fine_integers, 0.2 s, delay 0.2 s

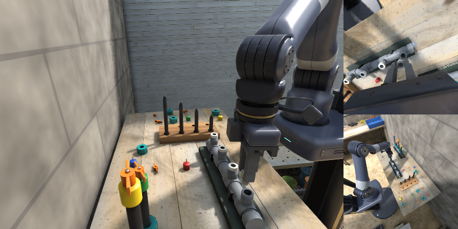R 454 334 134, 0 0 -100, 15 99 0, 22. Base. Camera 628 636 401, -7 -92 -39, -99 10 -4
45388,33400,13429,2361,31286,-21,2208,0,0,0

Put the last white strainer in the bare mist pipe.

45110,34403,13208,2193,31379,117,1672,1,-2,0
